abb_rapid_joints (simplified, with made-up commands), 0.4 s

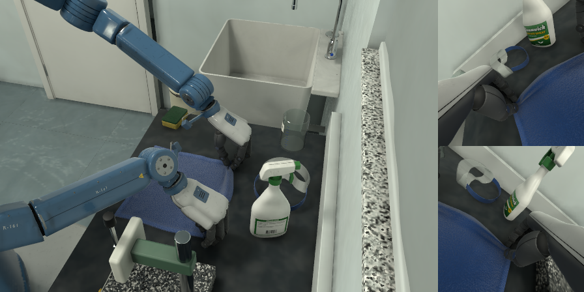R joints -19 30 0 107 -4 -66 63, 502 -509 842, -1 2 -100, 69 -72 -2, 2, tips 21 54 176, 29 79 179, 6 75 179, -18 75 173, -39 74 156. L joints 52 -11 -92 45 41 -35 28, 698 -313 842, -2 1 -100, -69 73 2, 1, tips 22 -53 177, 29 -77 179, 6 -75 179, -18 -75 173, -40 -78 155. Torso joints 652. Camera 184 -1111 1775, 37 64 -67, 86 -51 0
T_ROB_R: MoveAbsJ [-18.7,29.5,-0.4,106.9,-3.5,-66.4,62.5], v10, fine, tool0;
T_ROB_R: g_MoveTo 1.9;
T_ROB_R: Set_thumb [21.3,53.6,176.5];
T_ROB_R: Set_index [29.5,78.7,178.6];
T_ROB_R: Set_middle [5.8,75.0,179.0];
T_ROB_R: Set_ring [-17.6,75.3,172.9];
T_ROB_R: Set_little [-39.5,73.6,155.5];
T_ROB_L: MoveAbsJ [51.7,-10.9,-92.2,45.4,41.0,-34.9,27.6], v10, fine, tool0;
T_ROB_L: g_MoveTo 1.4;
T_ROB_L: Set_thumb [21.7,-52.9,176.6];
T_ROB_L: Set_index [29.5,-76.7,178.7];
T_ROB_L: Set_middle [5.7,-74.5,178.5];
T_ROB_L: Set_ring [-17.5,-75.2,172.8];
T_ROB_L: Set_little [-39.5,-78.2,155.1];
Set_torso [652.2];

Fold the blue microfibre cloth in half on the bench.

T_ROB_R: MoveAbsJ [-20.4,29.2,-0.1,110.5,-4.3,-68.5,62.9], v50, fine, tool0;
T_ROB_R: g_MoveTo 0.0;
T_ROB_R: Set_thumb [21.3,57.6,175.9];
T_ROB_R: Set_index [29.6,70.1,178.0];
T_ROB_R: Set_middle [5.9,70.0,178.1];
T_ROB_R: Set_ring [-17.6,70.3,172.9];
T_ROB_R: Set_little [-39.5,72.5,155.4];
T_ROB_L: MoveAbsJ [52.8,-6.9,-93.1,53.8,38.4,-38.1,32.6], v100, fine, tool0;
T_ROB_L: g_MoveTo 0.0;
T_ROB_L: Set_thumb [21.7,-58.3,175.4];
T_ROB_L: Set_index [29.5,-70.2,177.7];
T_ROB_L: Set_middle [5.8,-70.2,177.8];
T_ROB_L: Set_ring [-17.5,-70.2,172.8];
T_ROB_L: Set_little [-39.0,-73.2,155.1];
Set_torso [651.4];
